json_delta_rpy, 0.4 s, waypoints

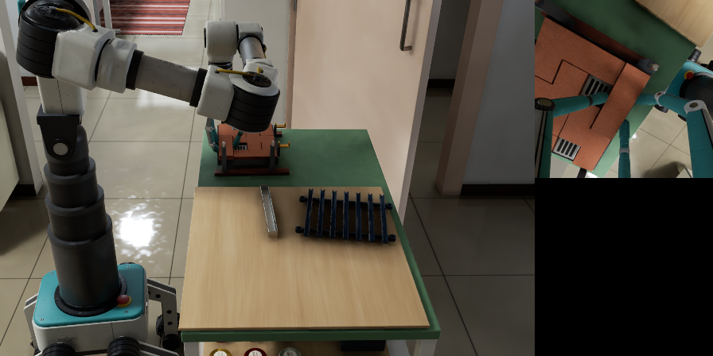R 384 71 51, 0 -2 -100, -99 10 0, 42, tips 0 -32 199, 21 13 198, -21 13 198. Camera 264 -1342 840, 14 83 -53, 99 -16 2

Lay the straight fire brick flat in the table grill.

{"arm": {"position": {"x": -0.4, "y": 0.6, "z": 0.0}, "rotation": {"roll": 0.2, "pitch": 0.1, "yaw": 0.6}, "grip": 0.26, "thumb": {"thumb_x": 0.0, "thumb_y": -2.8, "thumb_z": 0.3}, "index": {"index_x": 2.0, "index_y": 1.4, "index_z": 0.3}, "middle": {"middle_x": -2.6, "middle_y": 1.6, "middle_z": 0.2}}}
